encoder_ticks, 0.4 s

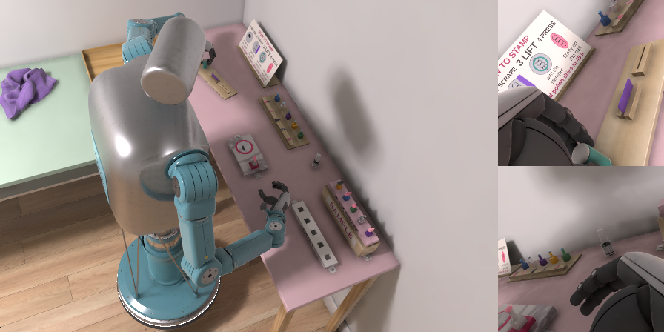R joints -4 19 -11 95 91 -47 -9, 378 -91 853, -13 92 -38, 99 14 0, 43, tips 15 18 124, 24 76 126, 7 75 125. L joints 20 67 -29 44 128 -51 -82, 400 628 845, 6 -3 -100, -93 37 -7, 15, tips 15 -32 124, 21 -63 125, 4 -61 125. Torso joints 366. Base. Camera -157 -846 2213, 30 51 -80, 91 -40 9
1999,2269,1928,3124,3082,1514,1950,43,15,18,124,24,76,126,7,75,125,2275,2814,1723,2548,3500,1465,1116,15,15,-32,124,21,-63,125,4,-61,125,366,0,0,2048

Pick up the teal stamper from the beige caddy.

2011,2223,1939,3117,3130,1517,1881,31,15,22,124,24,71,126,7,72,125,2270,2851,1694,2590,3540,1473,1138,0,16,-44,120,21,-54,122,4,-56,124,366,0,0,2048
